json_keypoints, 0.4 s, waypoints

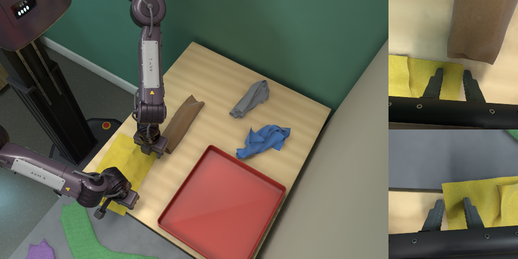R 457 -201 813, 1 0 -100, -99 -13 -1, 33. L 430 3 813, 0 0 -100, 99 13 0, 33. Base. Camera 817 -381 1957, -24 42 -88, 85 53 2
{"right": {"points": [455.9, -201.0, 933.4, 482.7, -197.6, 813.5, 430.5, -204.3, 813.2]}, "left": {"points": [429.8, 3.4, 933.5, 456.1, 6.8, 813.5, 403.6, 0.0, 813.5]}, "base": [0.0, 0.0, 0.000]}

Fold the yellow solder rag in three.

{"right": {"points": [453.4, -201.3, 930.3, 478.6, -198.0, 810.4, 429.3, -204.3, 810.2]}, "left": {"points": [427.1, 4.0, 930.6, 449.7, 6.0, 810.6, 405.2, 0.7, 810.5]}, "base": [-0.1, -0.2, 0.000]}
